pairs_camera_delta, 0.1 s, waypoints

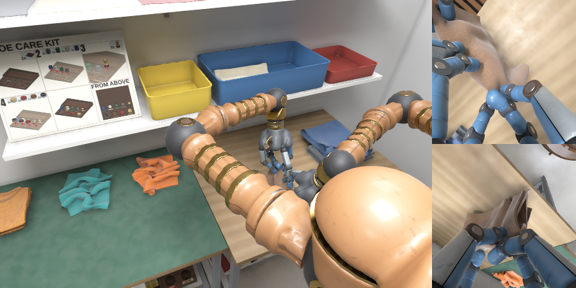R 288 202 963, -12 52 85, -94 21 -26, 6, tips 0 -6 176, -20 0 142, -1 20 178, -67 0 179. L 234 102 1085, 9 91 39, -94 21 -26, 5, tips 0 4 175, 67 0 179, 1 -20 179, 20 0 142. Base. Camera 920, 1 -77 -64

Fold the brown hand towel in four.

R: position x=+2 y=-15 z=-14 rotation rx=-0.2 ry=+0.5 rz=+0.2 grip=-6 thumb thumb_x=+0 thumb_y=+14 thumb_z=-10 index index_x=+0 index_y=+0 index_z=+0 middle middle_x=+1 middle_y=-15 middle_z=-8 ring ring_x=-3 ring_y=+0 ring_z=+0 | L: position x=+0 y=-15 z=-16 rotation rx=-0.1 ry=-0.3 rz=-0.3 grip=-4 thumb thumb_x=+0 thumb_y=-13 thumb_z=-9 index index_x=+3 index_y=+0 index_z=+0 middle middle_x=-2 middle_y=+16 middle_z=-9 | base forward=+0 left=+0 turn_left=+0.0
